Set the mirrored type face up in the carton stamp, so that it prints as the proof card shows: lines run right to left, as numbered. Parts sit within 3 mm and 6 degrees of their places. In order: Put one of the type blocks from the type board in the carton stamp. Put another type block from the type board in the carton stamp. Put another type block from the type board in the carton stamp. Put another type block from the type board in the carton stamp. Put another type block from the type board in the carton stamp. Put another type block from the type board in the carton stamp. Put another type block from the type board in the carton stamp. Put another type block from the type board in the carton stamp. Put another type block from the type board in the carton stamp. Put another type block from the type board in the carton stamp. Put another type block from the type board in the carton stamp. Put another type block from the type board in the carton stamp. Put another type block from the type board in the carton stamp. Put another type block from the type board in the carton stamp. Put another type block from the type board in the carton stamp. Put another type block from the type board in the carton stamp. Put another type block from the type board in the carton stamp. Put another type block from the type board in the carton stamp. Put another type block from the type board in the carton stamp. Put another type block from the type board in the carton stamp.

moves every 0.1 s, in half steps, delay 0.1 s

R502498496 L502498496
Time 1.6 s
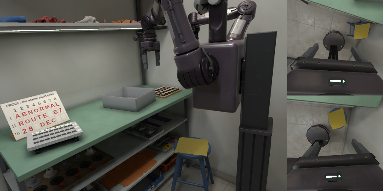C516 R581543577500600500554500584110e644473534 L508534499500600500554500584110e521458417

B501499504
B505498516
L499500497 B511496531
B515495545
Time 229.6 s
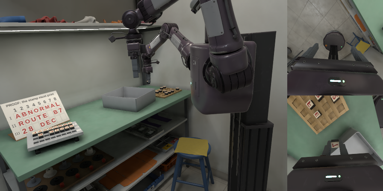C516 R492583629500600500534500406026e530488556 L488534444500600500498500600110e544458380

B526514567
B528515571
B529516574
B530517576
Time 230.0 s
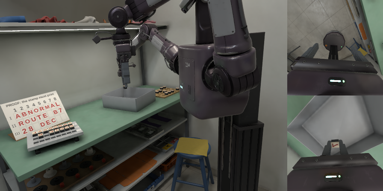C516 R444583598500600500553500415026e495487535 L479534417500600500477500597110e548458366

B530517577
B530516576
B529515573
B527515569
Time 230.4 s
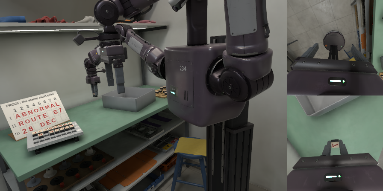C516 R399582553500600500572500430026e464487504 L476534385500600500454500589110e555458353

B525513563
B522511556
B519510549
B516508540
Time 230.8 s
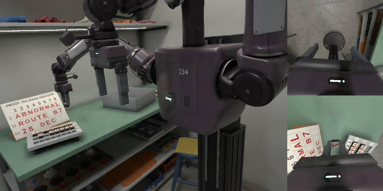C516 R372582510500600500583500445026e446488476 L479534360500600500438500579110e563458344

B512506530
B508504520
B504502509
hold
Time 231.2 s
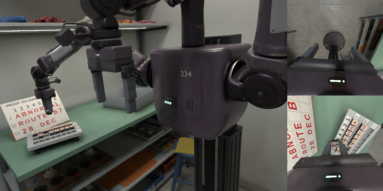C516 R362582490500600500588500452026e441488465 L483534349500600500432500573110e566458341

hold
hold
hold
hold
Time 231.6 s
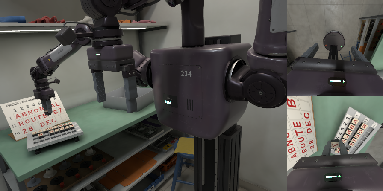C516 R363583491500600500588500452026e441488465 L483534350500600500432500573110e566458341

hold
hold
hold
R501498487500506500500
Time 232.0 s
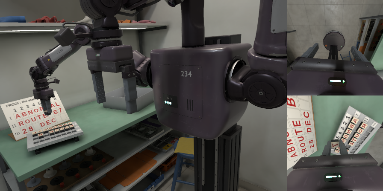C516 R362582490500600500588500452026e441488465 L482534349500600500432500573110e566458341

R499498469500514500500
R495498449500522500500
R494498436500530500500
R494502427500534500500
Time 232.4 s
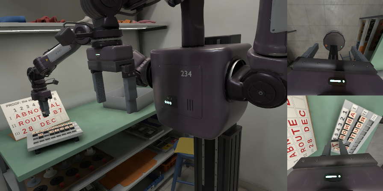C516 R361583480500600500579500438026e440487462 L482534349500600500432500573110e566458341

R492508426500534500500
R491520428500534500500
R493530433500530500500
R497540450499522502500
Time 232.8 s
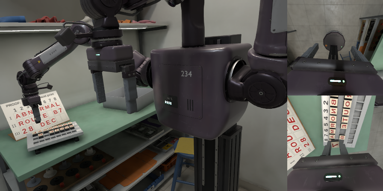C516 R359588464501600500560500420026e438489457 L482534349500600500432500573110e566458341

R497544468499516502500
R501536483
R502522495500504500500
R503510497
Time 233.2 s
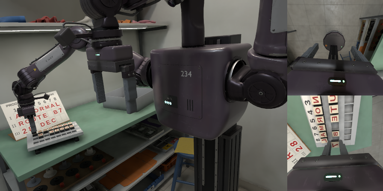C516 R358595459500600500554500416026e435493456 L482534349500600500432500573110e566458341

hold
hold
hold
R506512501
R509524500
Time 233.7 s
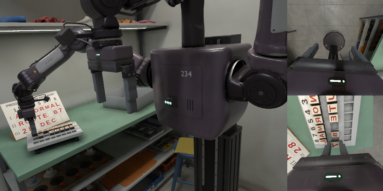C516 R358597459500600500553500415026e434494456 L483534349500600500432500573110e566458341

R506520501
R503510499
hold
hold
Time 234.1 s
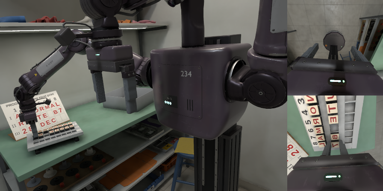C516 R359601459500600500553500415026e434495457 L482534349500600500432500573110e566458341

hold
R504500502
R504504502
R504508502
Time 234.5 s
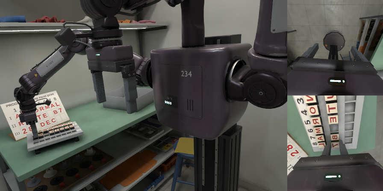C516 R359602459500600500553500415026e433496457 L482534349500600500432500573110e566458341

R504508502
R504512502
R505516504500500500500
R505518504
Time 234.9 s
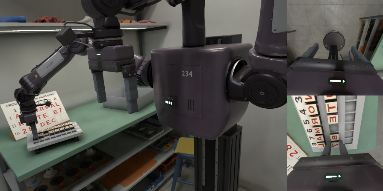C516 R358604459500600500554500416026e433497457 L483534349500600500432500573110e565458341

R502498501500500500500
R504498502
hold
hold
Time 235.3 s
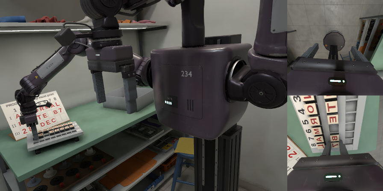C516 R358604459500600499554499416026e433497457 L482534349500600500432500573110e565458341

hold
hold
R503498503502500501512
R505498504
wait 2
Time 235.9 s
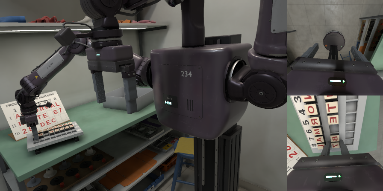C516 R359604459500600500554500416038e433497457 L482534349500600500432500573110e566458341

R503496499500500500500
hold
hold
hold
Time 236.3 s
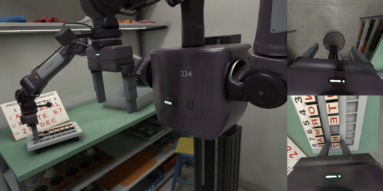C516 R359604459500600500554500416038e433497457 L482534349500600500432500573110e566458341

hold
R504488502
R504478502
R504466500
R505456502
